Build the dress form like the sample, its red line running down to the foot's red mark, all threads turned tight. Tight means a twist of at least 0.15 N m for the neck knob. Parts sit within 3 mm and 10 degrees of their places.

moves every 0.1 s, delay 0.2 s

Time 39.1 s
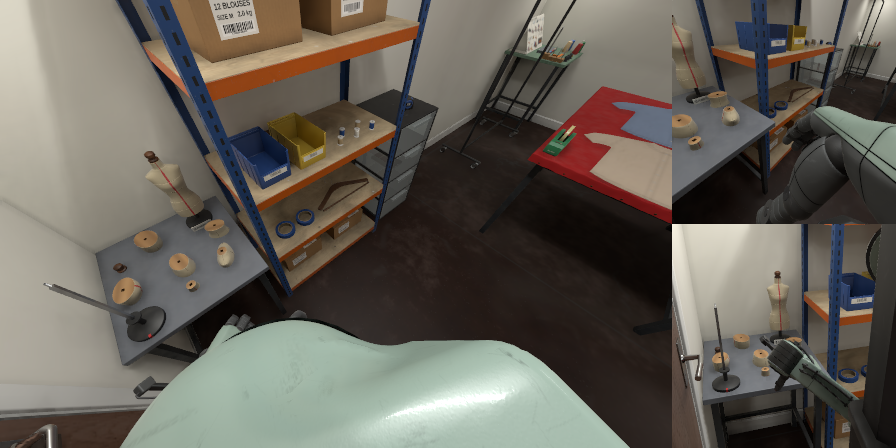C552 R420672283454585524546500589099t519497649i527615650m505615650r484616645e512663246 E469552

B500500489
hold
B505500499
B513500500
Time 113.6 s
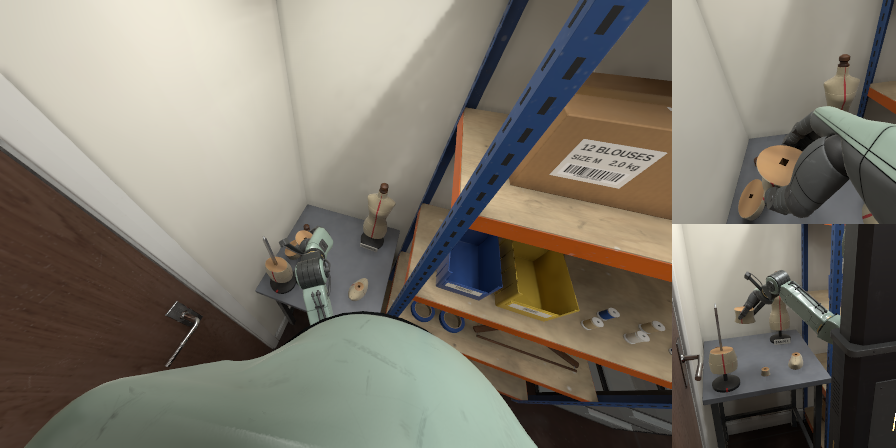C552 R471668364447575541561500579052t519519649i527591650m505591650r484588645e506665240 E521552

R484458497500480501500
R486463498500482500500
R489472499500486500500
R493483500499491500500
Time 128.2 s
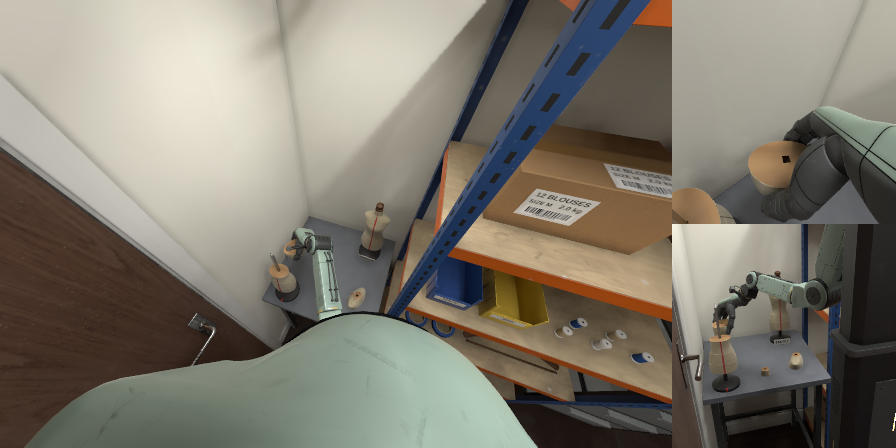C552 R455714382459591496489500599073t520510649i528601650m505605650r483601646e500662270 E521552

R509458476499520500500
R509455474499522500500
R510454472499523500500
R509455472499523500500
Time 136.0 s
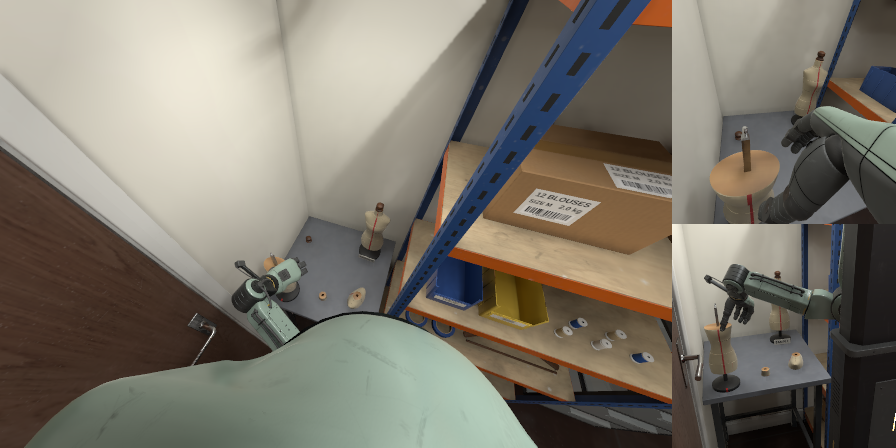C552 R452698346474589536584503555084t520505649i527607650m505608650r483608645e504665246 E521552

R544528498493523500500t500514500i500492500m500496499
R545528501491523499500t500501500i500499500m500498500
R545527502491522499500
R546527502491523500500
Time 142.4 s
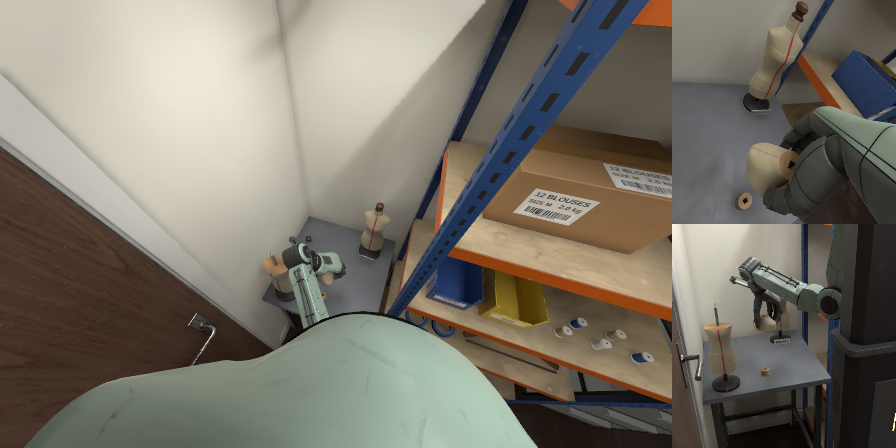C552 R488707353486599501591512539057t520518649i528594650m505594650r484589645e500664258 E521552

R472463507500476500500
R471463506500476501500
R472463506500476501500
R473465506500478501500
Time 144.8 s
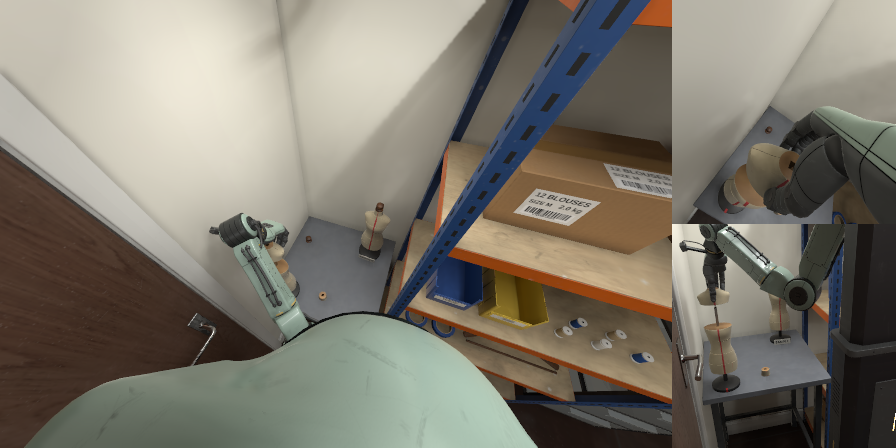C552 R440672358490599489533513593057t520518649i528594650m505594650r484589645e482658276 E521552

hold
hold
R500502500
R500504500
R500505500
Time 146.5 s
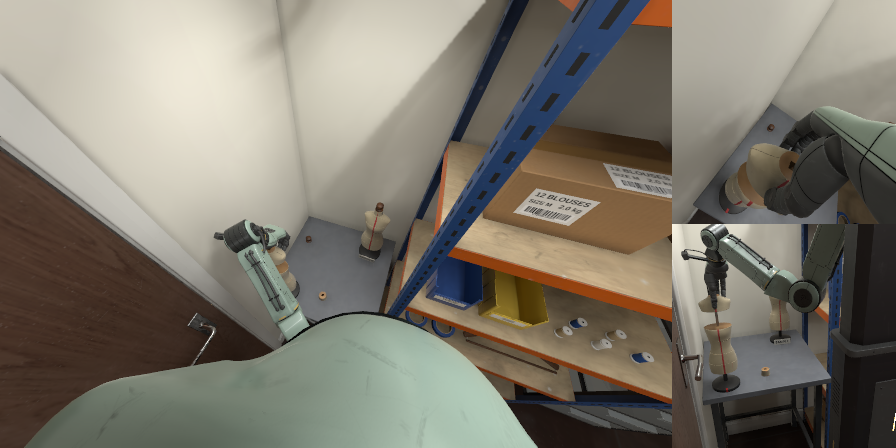C552 R440678358490599489533514593057t519518649i528594650m505594650r483589645e484659273 E521552

hold
R500507500
R500515500
R500526500
R500532500
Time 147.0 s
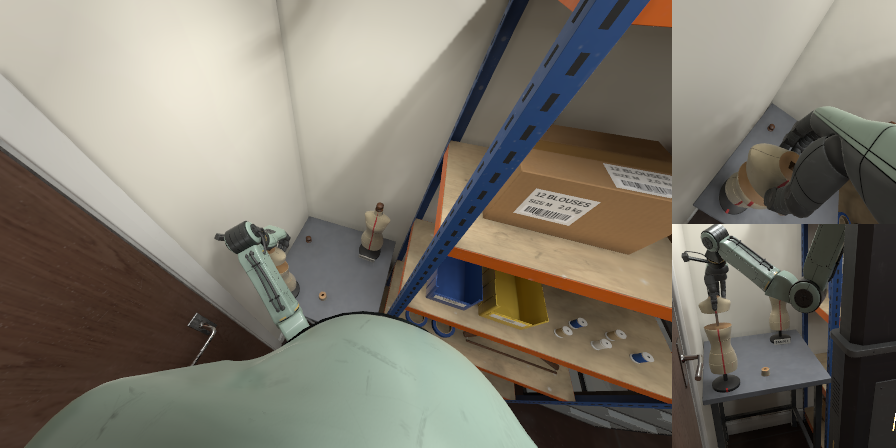C552 R440681358490599489533514593057t519518649i528594650m505594650r483589645e485659273 E521552

R500530499t502537491
R500523500
R500514500
R500507500
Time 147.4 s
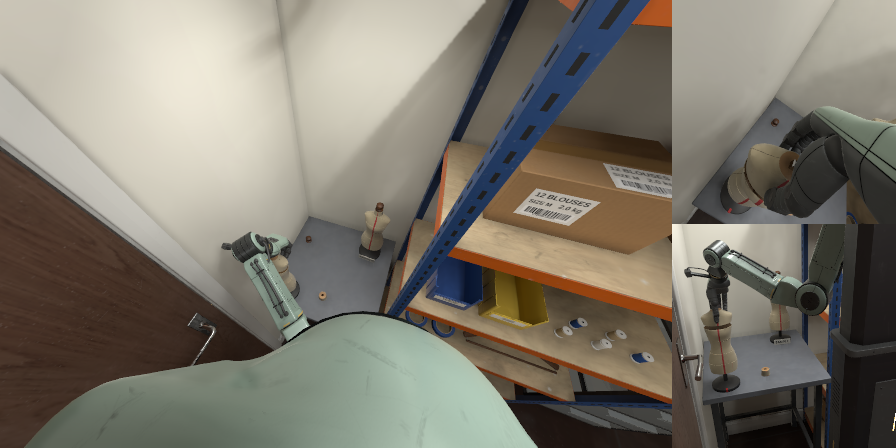C552 R440693358490599489533514593057t519518649i528594650m505594650r483589645e487661269 E521552

hold
hold
Rt501519497i499489499m500494499r500498500
R500501500t499500500i500499500m500499500r500499500
Rt500499500i500501500m500501500r500501500
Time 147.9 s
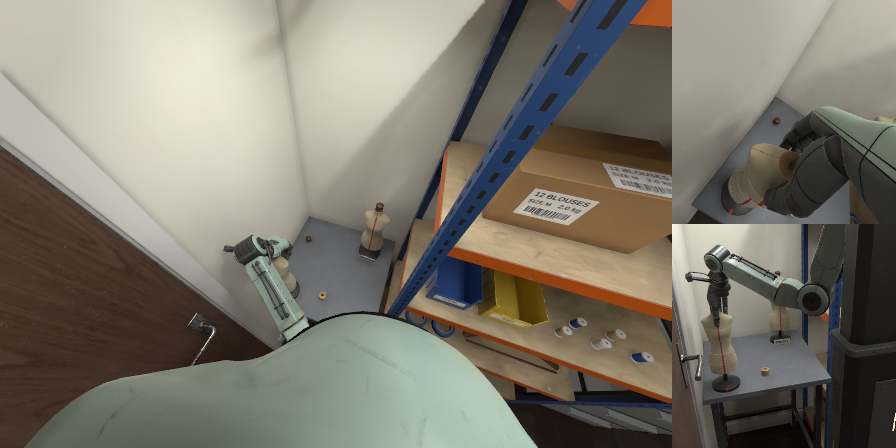C552 R440696358490599489533513593057t519518649i528594650m505594650r483588645e488661268 E521552

hold
Rt500501500i500501500m500501500r500502500
R500499499t500500499i500501500m500501500r500502500
R501494500t500496500i500505500m500505500r500505500
R502487502t500492500i500509500m500509500r500512500
R502478503t500493500r500512500
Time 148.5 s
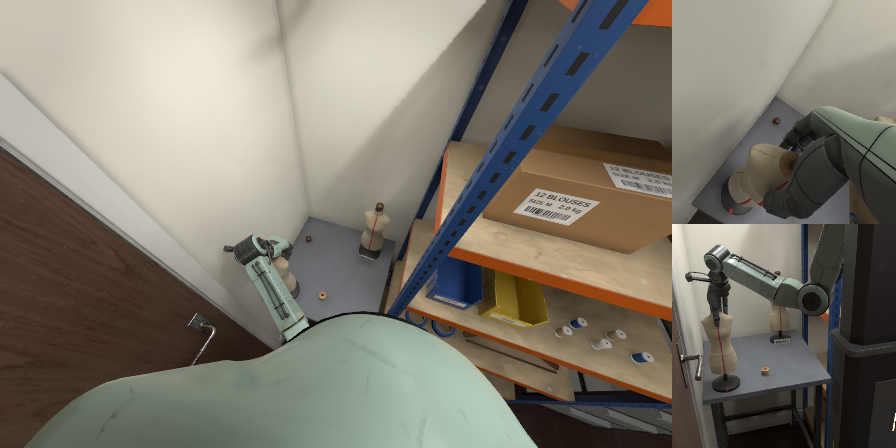C552 R440695358490599489533513593062t519515648i528596650m505597650r483591645e488661268 E521552

R503473503t500497500i500503500m500503500
R503476503
R502483502t500501500m500499500
R501491501
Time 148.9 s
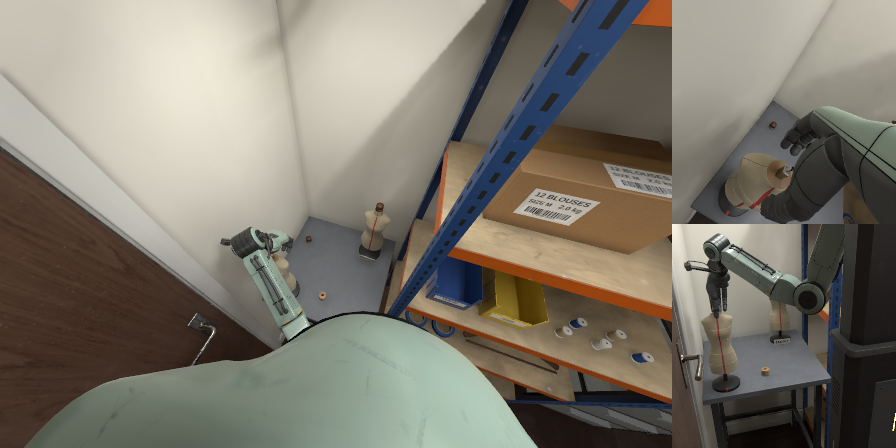C552 R441686359490599490533513593077t519508649i528604650m505604650r483603645e487660270 E521552

Rr501500500
R500500500
hold
hold
Rt500498500i498503500m500493498r500499500
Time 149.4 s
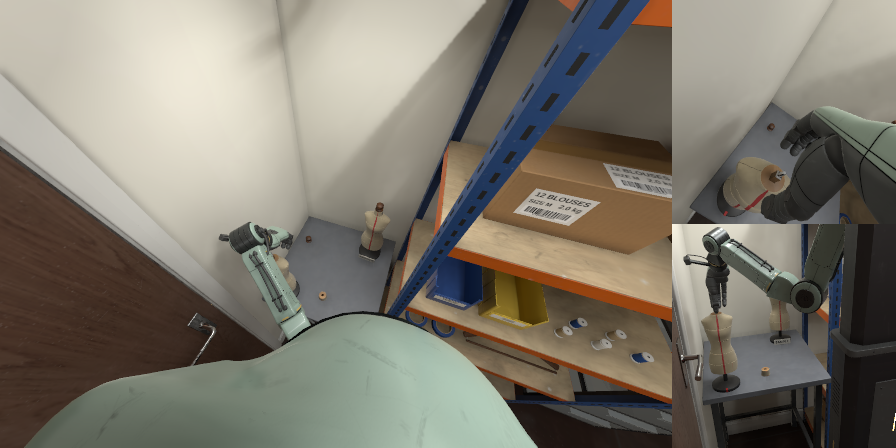C552 R441683359490599489533513593076t519509649i528604650m505604650r484604645e485660272 E521552

Rt500491501i496510501m500474488r500481495
Rt500484500i494515500m501458467r501454475
Rt500482499i494513499m502459453r502451452
Rt500487498i497511497m501477456r502467447
Ri497507498m501493478r502489465
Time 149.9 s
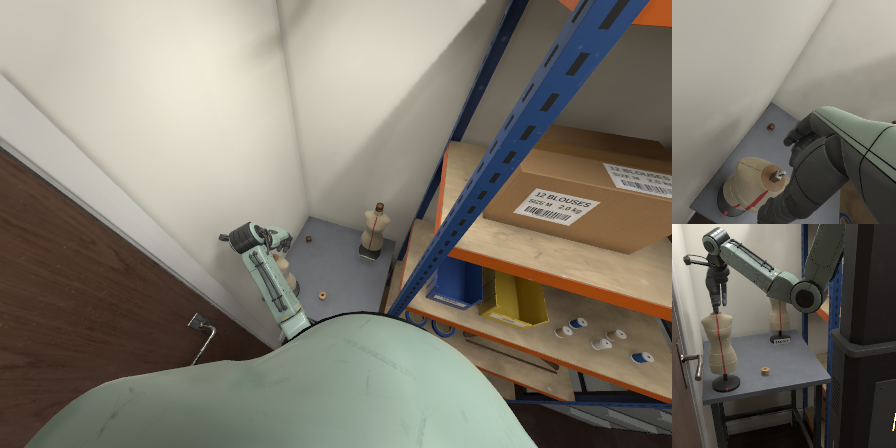C552 R441683359490599489533513593076t519496649i523617651m507567626r485568630e485660272 E521552

Rm501499490r501498485
Rm500499495r500500493
Rm500499496r500501495
hold
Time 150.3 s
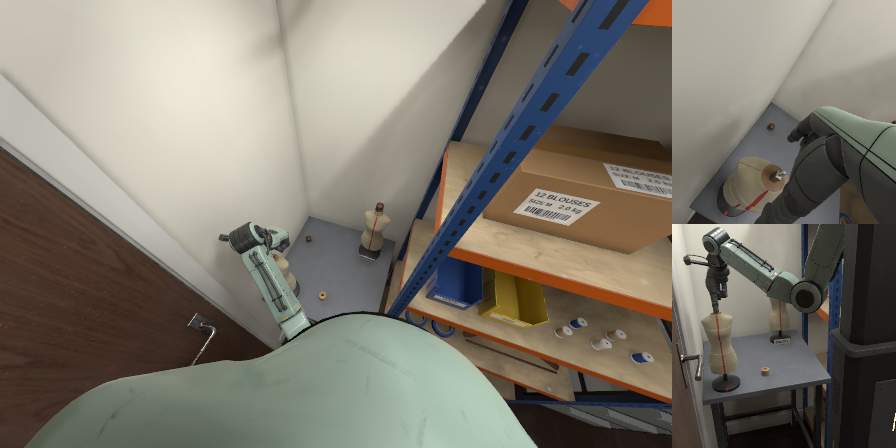C552 R441683359490599489533513593083t519487647i520626648m508553593r487548584e485660272 E521552

hold
R507499500501498502500t501508502i500491502
R515497501502495504500t501512502i500488502
R527495503503491507500t500514501i500487501
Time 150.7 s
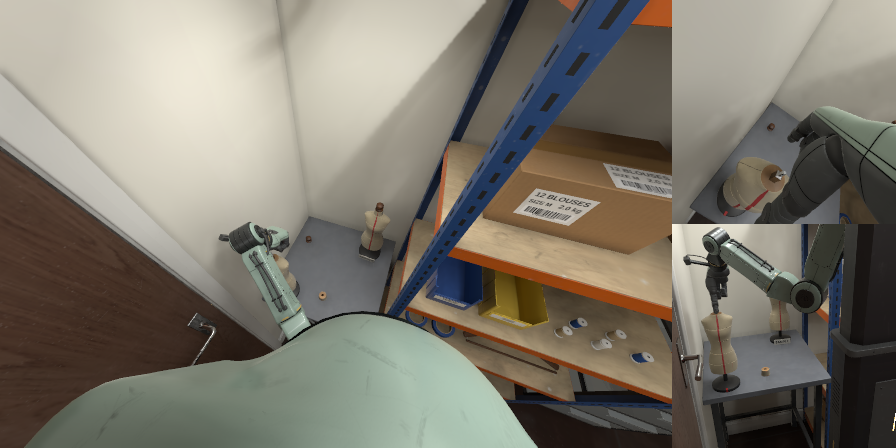C552 R441682359490599489533513594082t519487647i520625648m508552590r487549580e486660272 E521552

R538494504504489509500t500511500i500489500
R541496503505489511500t500508500i500490500
R540498502505489511500t500508500i500490500
R538505500505491510500t500510500i500489500
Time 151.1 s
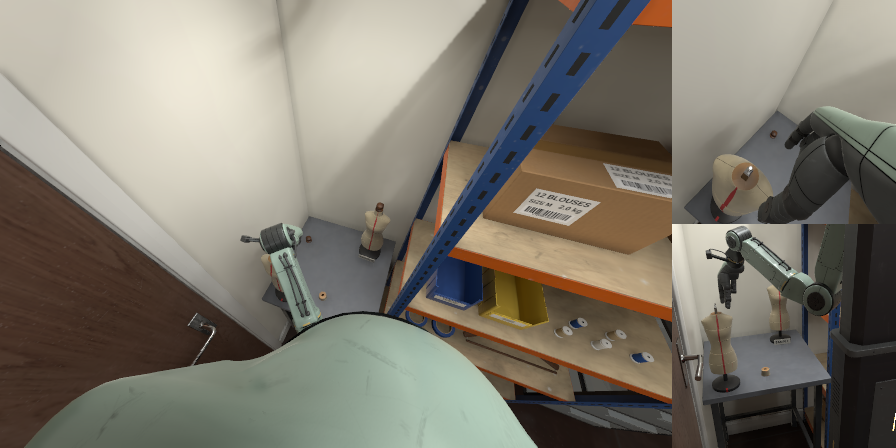C552 R454680361480598492518511598058t520503649i520608650m508552590r487549580e494662267 E521552

R535517498505494510500t500509500i500489500
R531530494504497509500t500509500i500496500
R528540491503501508500t500501500
R524545489502503508500t500506499i501491499m500500498r500500499
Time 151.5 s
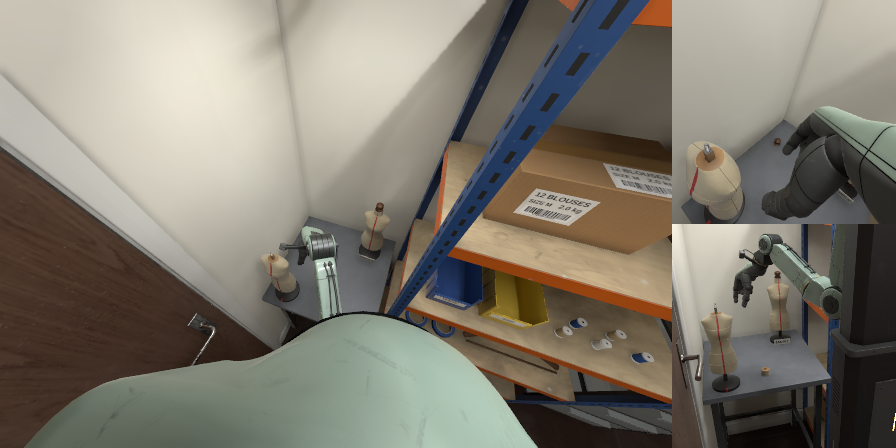C552 R470685361465594496504506600040t520514649i520595650m508552590r487549580e503665256 E521552

R522547488502503508500t500499500i500498500m500500499r500499500
R523548488502504507500t500502500i500499500r500500501
R523548488502504507500t499502500i499503500m500500501r500500501
R522548488502504507500
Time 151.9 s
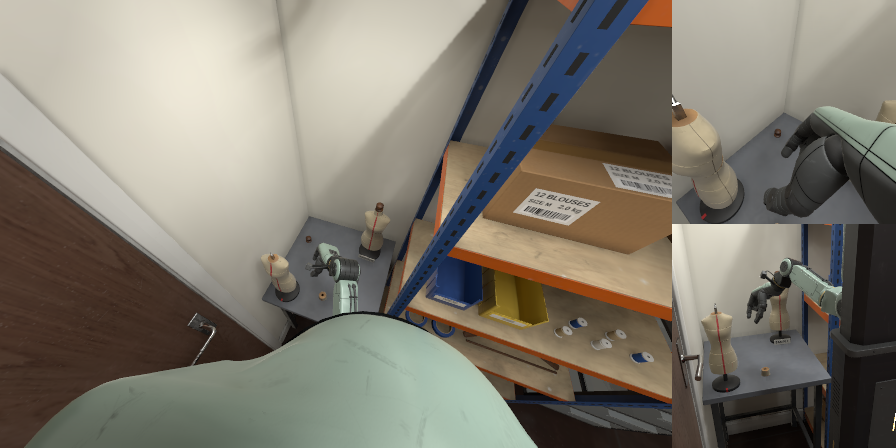C552 R480704356454589500506503600035t520518649i520591650m508552589r487548579e504665242 E521552

R522548488502504507500t500502500
R522548488502503507500
R523548489502503507500
R522545490502504507500
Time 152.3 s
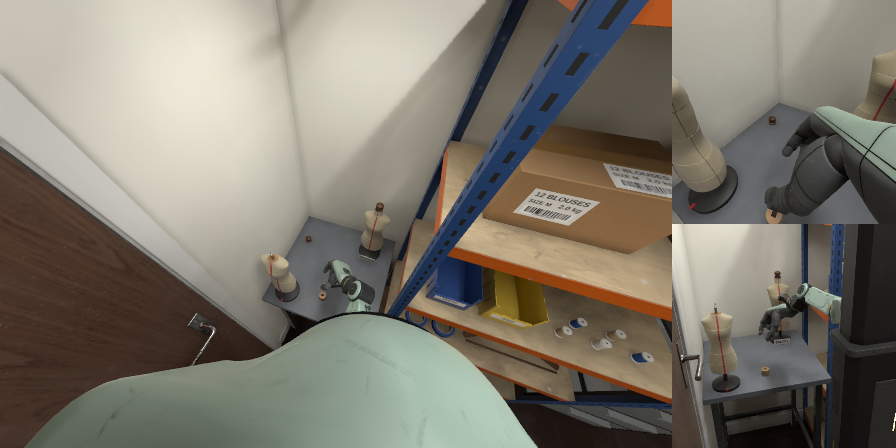C552 R489725351444582505511502599033t519520649i520593650m508552589r487548580e502665235 E521552

R519541490502503506500
R515532492501502504500
R510522494500502502500
R505512497500501501500
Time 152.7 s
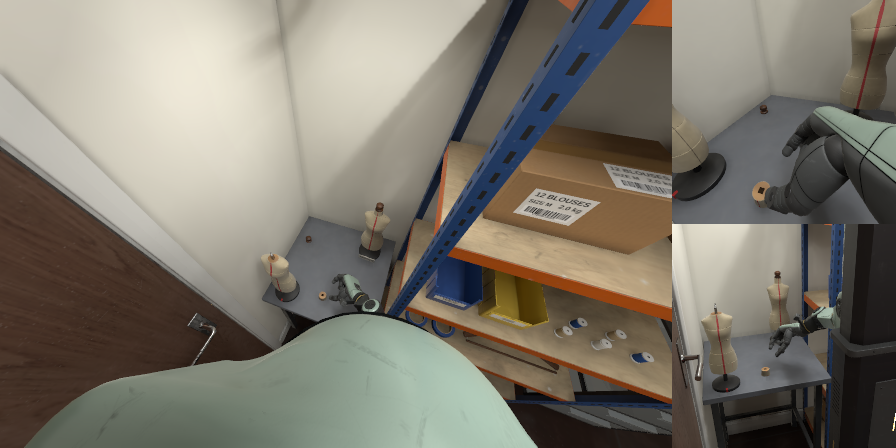C552 R498744347435575510516500599033t519520649i519593650m508552590r487548580e502665240 E521552

hold
hold
hold
R496505501
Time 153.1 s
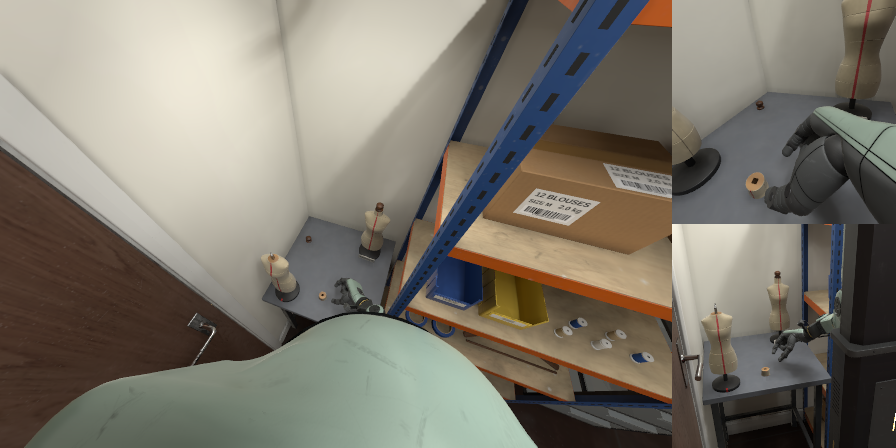C552 R500749346434574511517500599033t519520649i519593650m508552590r487548580e503665243 E521552

R491511501
R484518503
R479523504
R478525504
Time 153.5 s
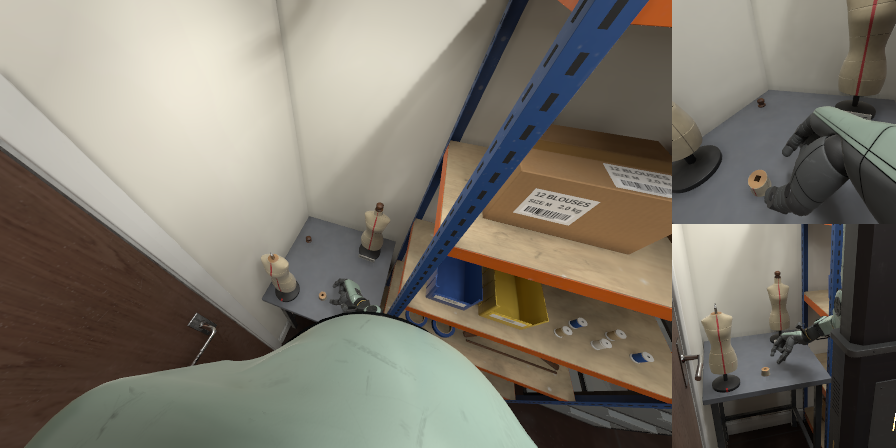C552 R497752346434574511517500599033t519520649i519593650m508552590r487548580e504665244 E521552

R480523503
R484517503
R489512501
R494507501
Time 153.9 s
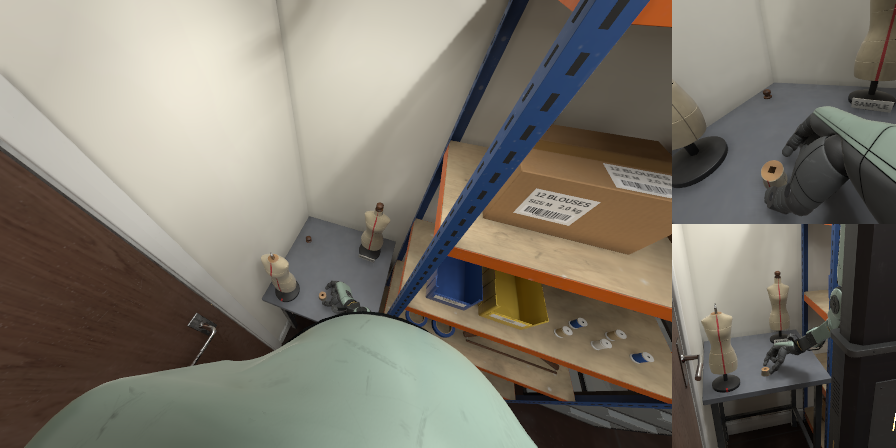C552 R488762348434574511517500599033t519520649i519593650m508552590r487548580e506665249 E521552

R496504500
hold
hold
hold
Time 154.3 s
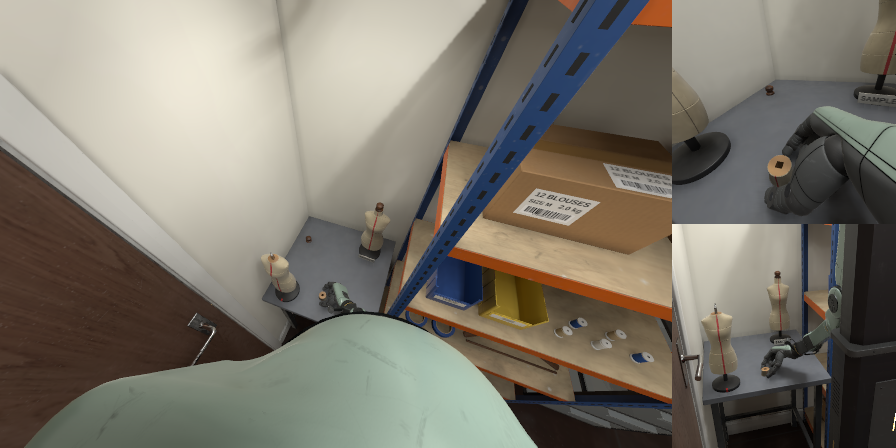C552 R485765348434574511517500599033t519520649i519593650m508552590r487548580e506665253 E521552

hold
Rt500503500i500497500
Rt500507500i500493500
Rt500510500i500490500
Rt500511500i501489500
Rt500501500i500499500
Rt500504499i500495499m500500499r500500498
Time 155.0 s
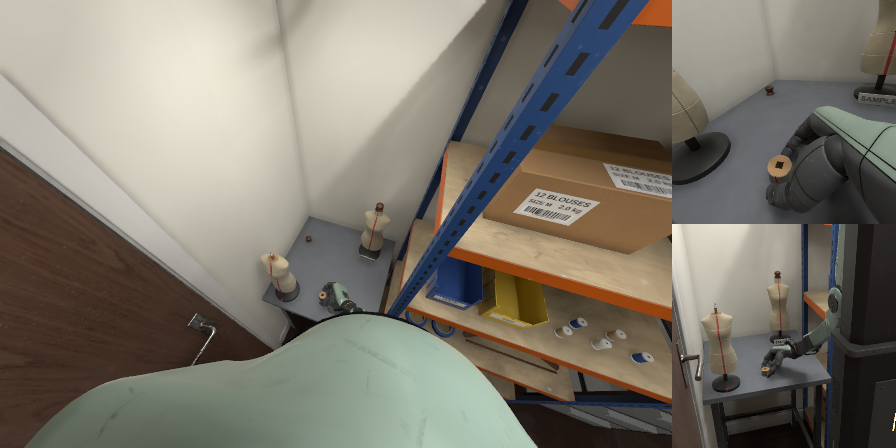C552 R485765348434574511517500599024t519526649i520587650m508552589r487548580e506665253 E521552

R500501500t501509498i501491498m500500496r500500496
Rt501513497i502487497
Rm500500496r500500496
R500500500t500512497m500500496r500500497
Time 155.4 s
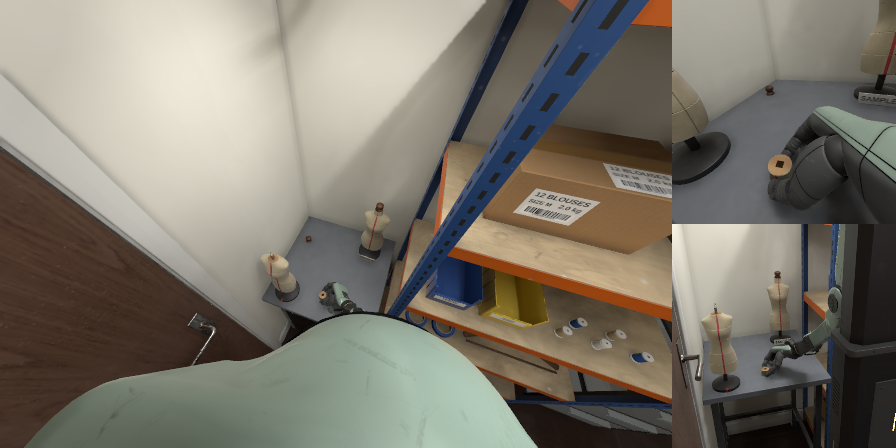C552 R485765348434574511517500599017t520531649i520582650m508552587r487548577e506665253 E521552

Rm500500496r500500497
Rt501512497m500500496r500500497
Rm500500496r500501497
R500496500
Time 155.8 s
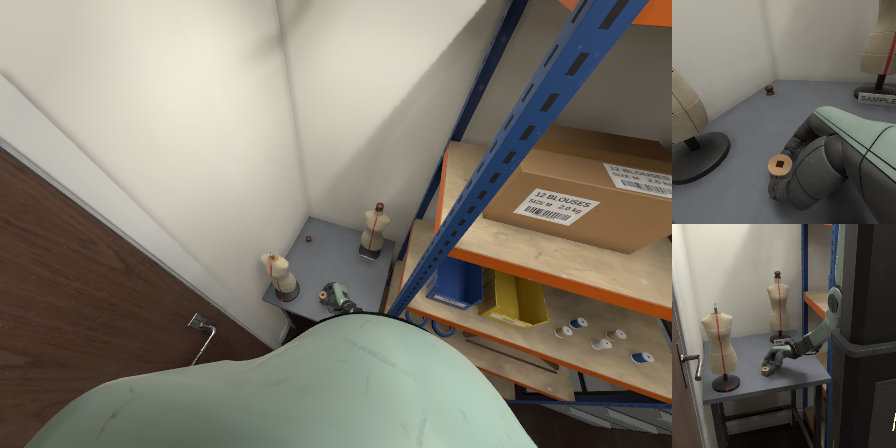C552 R485765348434574511517500599016t519531648i521582650m508552582r487548573e506665253 E521552

R500490501i501488498m500500497r500501497
R498481502
R496470502m500501498r500501498
R494460505
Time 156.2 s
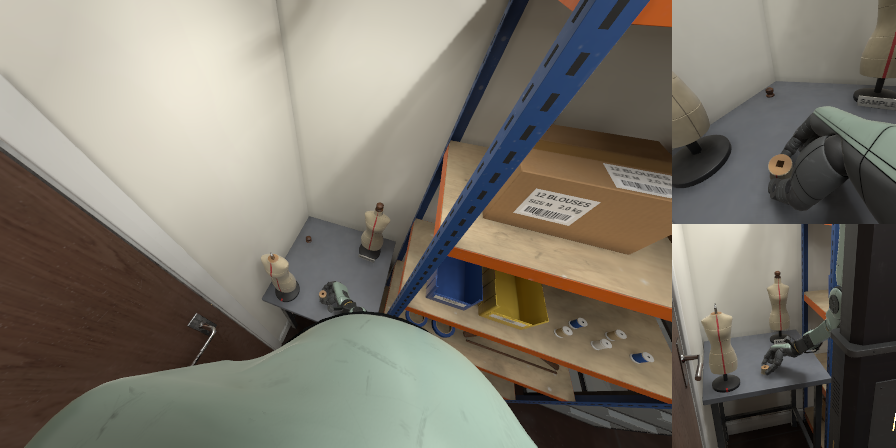C552 R485762348434574511517500599016t520532648i520582650m508552578r487550570e506665251 E521552

R492454507m500502499r500502499
R490451509
R489451510
R489451511
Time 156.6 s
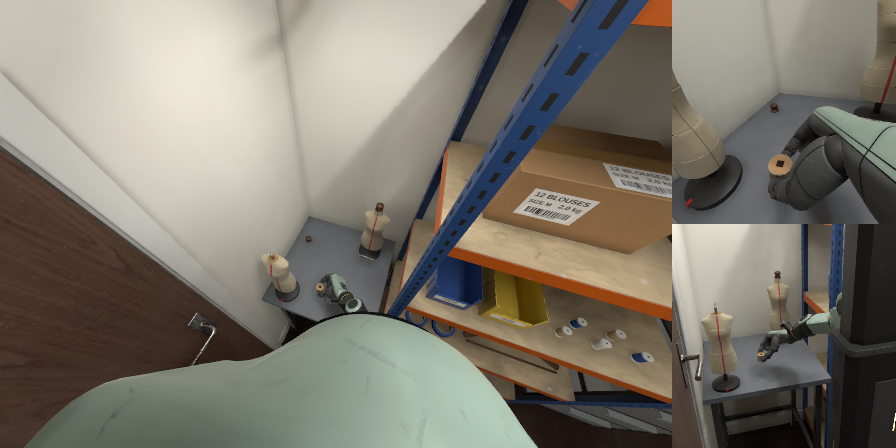C552 R482744351435575511517500599017t520532648i520582650m508554576r487551568e503665240 E521552

R488451511
R488450510500499501500
R489450510
R489451511
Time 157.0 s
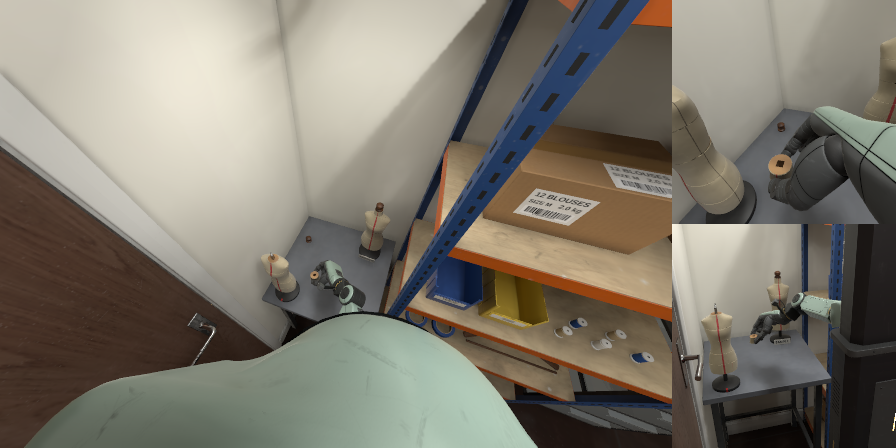C552 R477722356435575511517500599017t520532648i520582650m508554576r487552568e503665235 E521552

R489451511
R487451509
R485452507500501501500
R481455503500504501500
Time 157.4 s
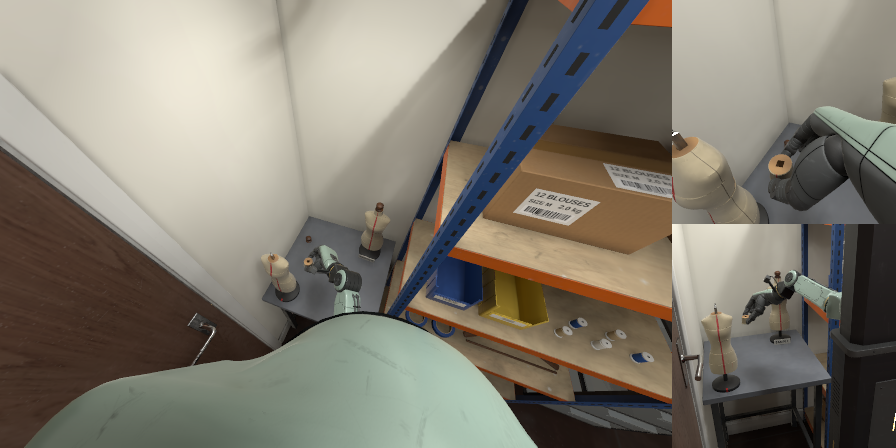C552 R472700360434575511517500599017t520532648i520582650m508554576r487552568e504665237 E521552

R476459498500507500500
R473464493500508500500
R472470490500509500500
R476477490501509501500
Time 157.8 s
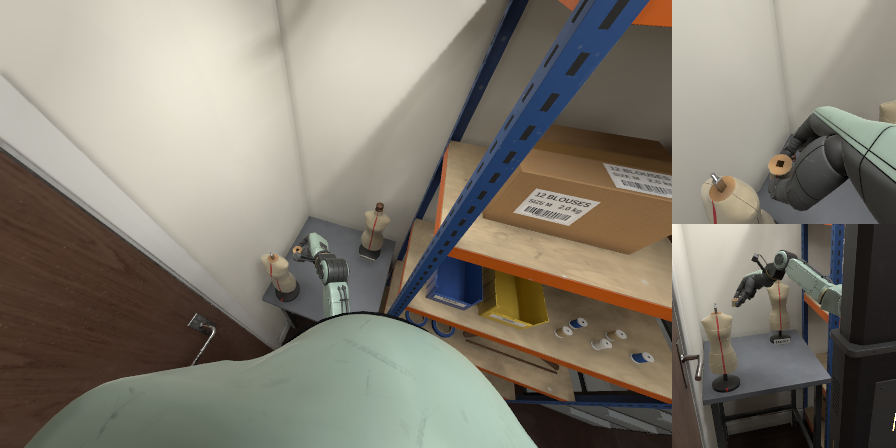C552 R463681361436575516525500597017t520532648i520582650m508554576r487552568e505665239 E521552

R483484493501506501500
R490491496500503501500
hold
hold
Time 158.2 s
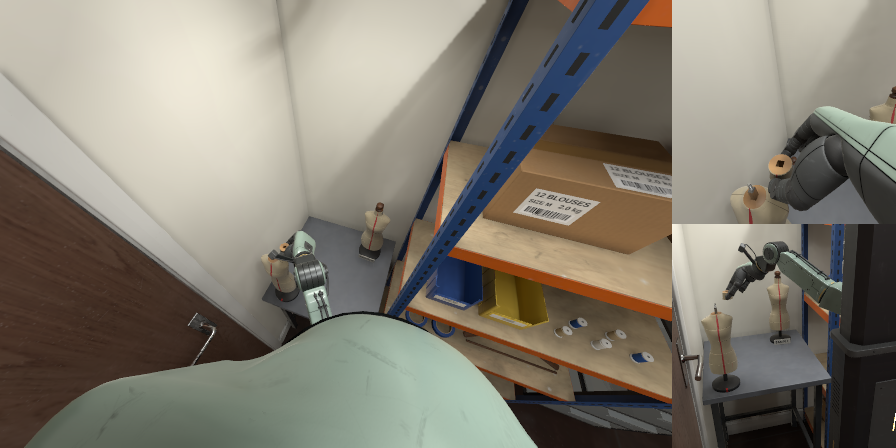C552 R454672357438574524535500593017t520532648i520582650m508554576r487552568e507665238 E521552

hold
hold
R494501500
R487501499
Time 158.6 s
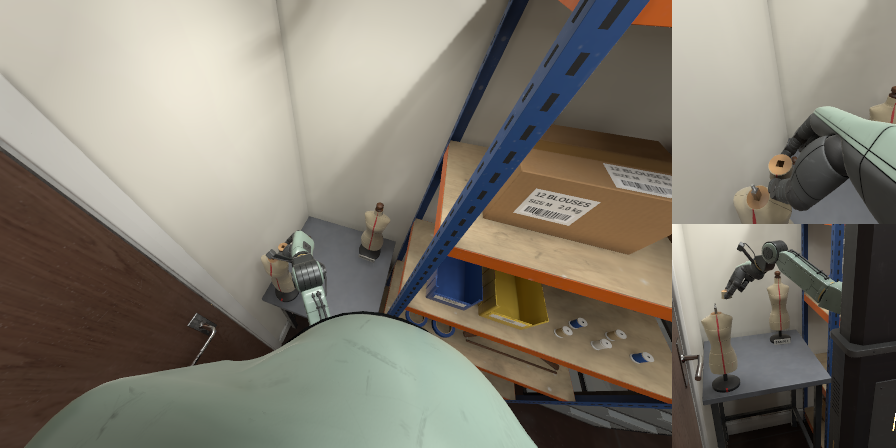C552 R454672357437574524536500593017t520532648i520582650m508554576r487552568e507665238 E521552

R478502498501501499500
R473503498502501499500
R477502498t501511498i502487497
R484501498
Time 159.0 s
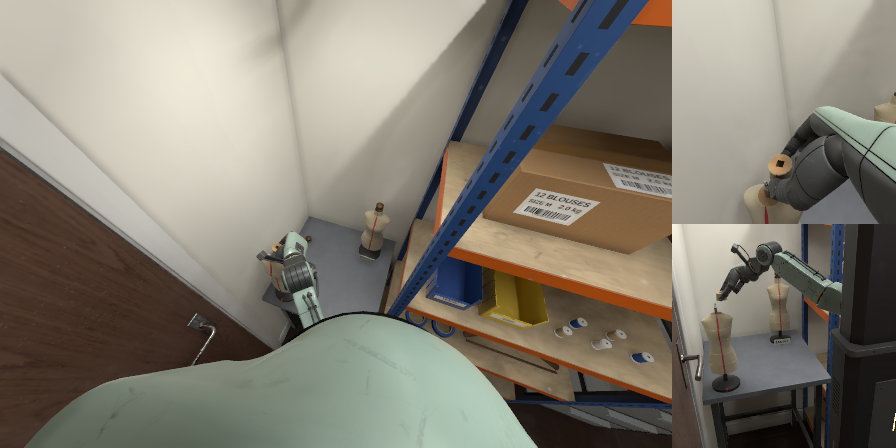C552 R447672357438574526537499593017t520532648i520582650m508554576r487552568e507665239 E521552

R492500499
hold
hold
hold
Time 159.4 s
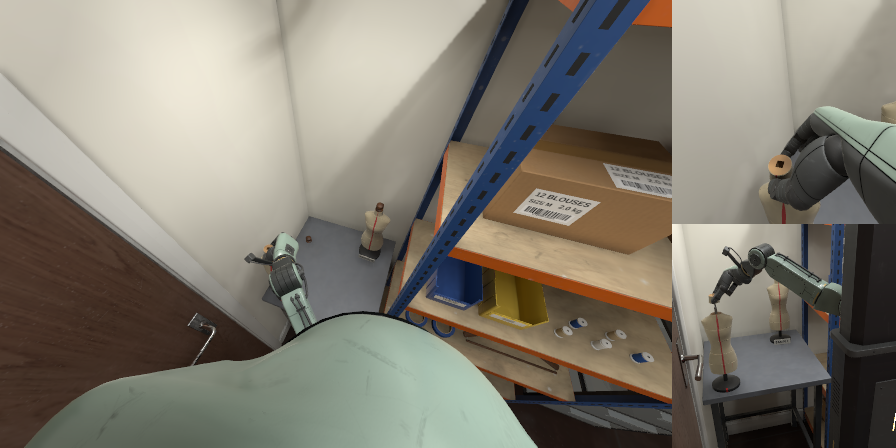C552 R441673356438574526537498593018t519531648i520582650m508554576r487552568e507665241 E521552

hold
R500502500
R500504500
R501505500
R501505500
R500505500
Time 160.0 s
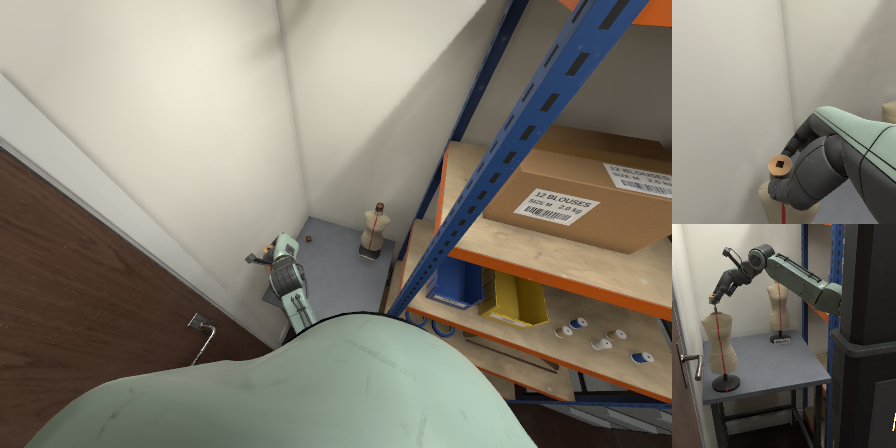C552 R441674356438574526537498593018t519531648i520582650m508554576r487552568e507665241 E521552

R500504500
R500504500
R500505500
R500505500
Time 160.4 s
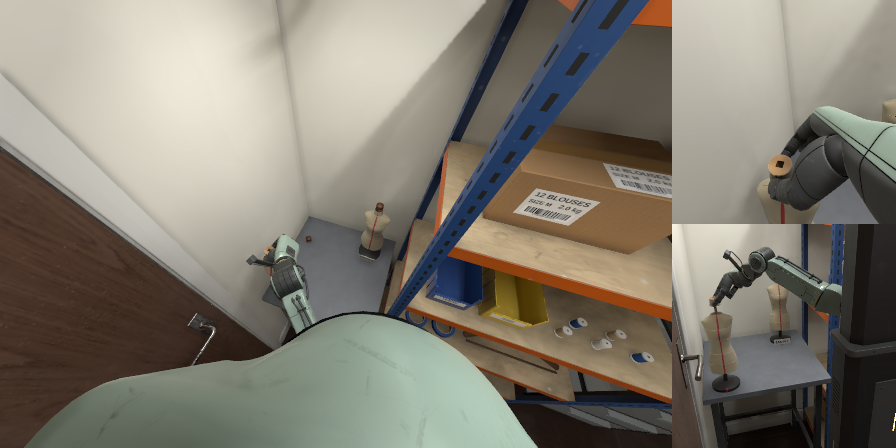C552 R441676356438574526537498593018t519531648i520582650m508554576r487552568e507665240 E521552

R500505500
R500505500
R500505500
R500504499
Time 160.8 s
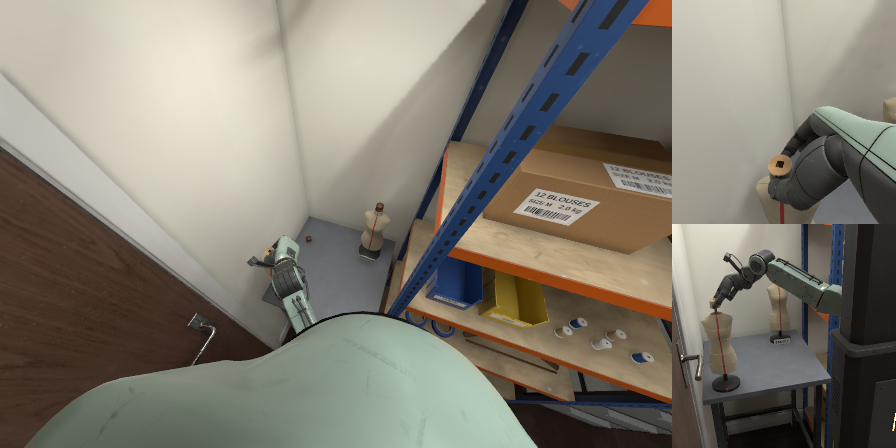C552 R441678356438574526537498593018t519531648i520582650m508554576r487552568e507665240 E521552

hold
hold
hold
R500502500
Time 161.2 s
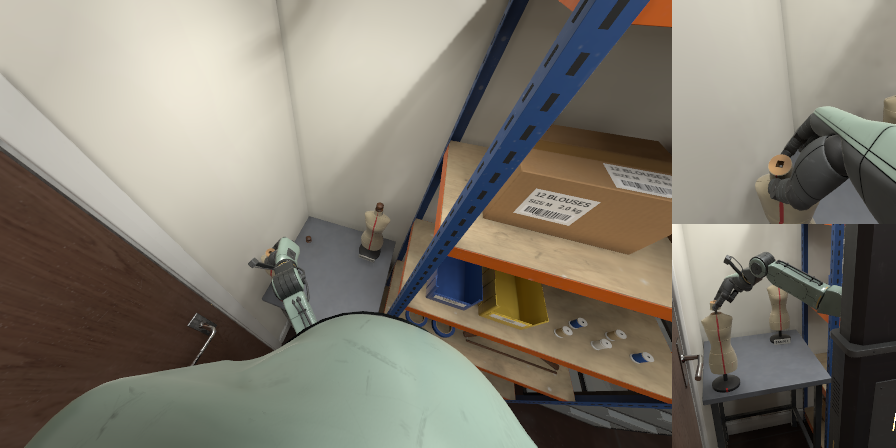C552 R441680356438574526537498593017t520531648i520582650m508554576r487552568e508665239 E521552

R500505500
R500508500
R500510500
R500508500
R500505500
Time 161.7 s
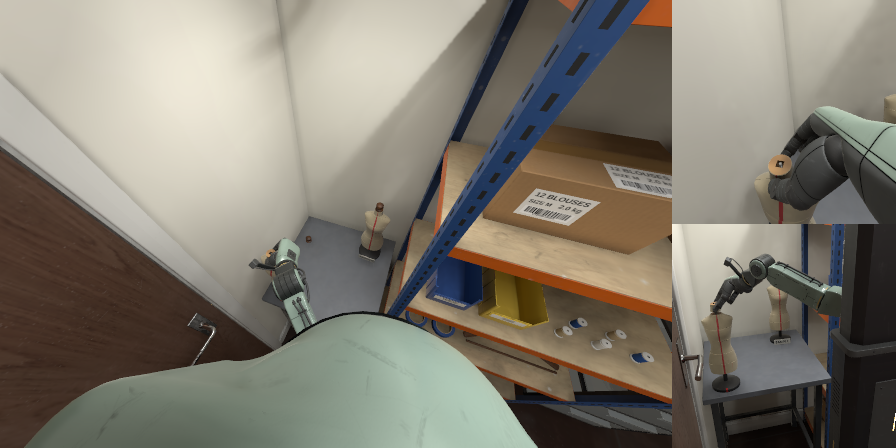C552 R441682356438574526537498593018t520531648i520582650m508554576r487552568e508665239 E521552

R500503500
hold
hold
R500500500t500505499i501494499
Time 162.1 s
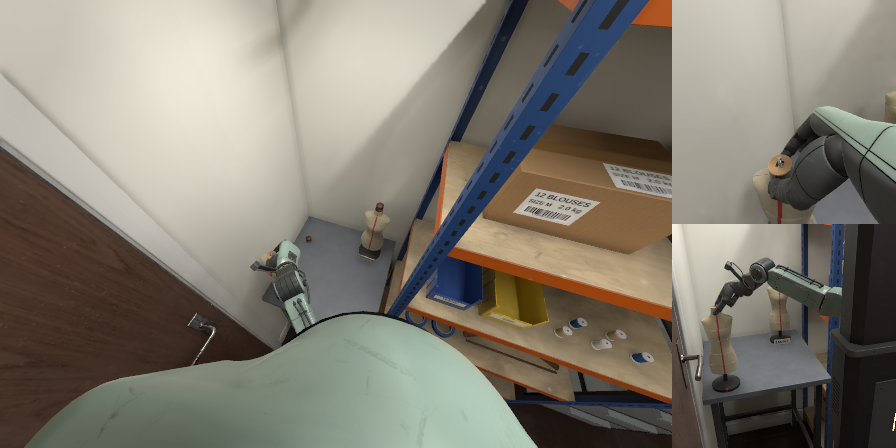C552 R441684356438574526537498593018t520531649i520582650m508554576r487552568e508665238 E521552

Rt499500500i499500500
Rt500499500i500501500
hold
R500500500t500499500i500501500
R501499500t500499500
R504495498t500495500i499505500m500500501r500500501
R508490496t500492500i500508500m500499506r500498505
R514484494t500492500m500500507r500497508
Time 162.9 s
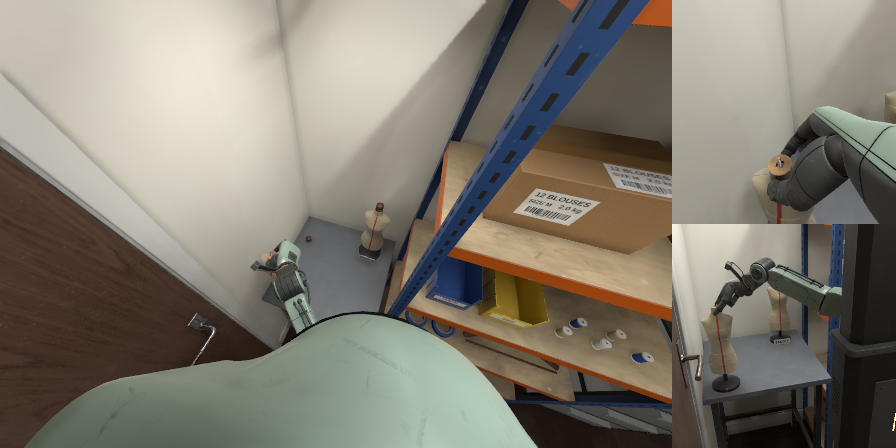C552 R441684356438574526537498593021t520529649i520584650m508555576r487552568e508665238 E521552

R517480492m500500507r500497508
R515482493m500500506r500499506
R510487496m500499505r500500504
R505494499t500499500m500499504
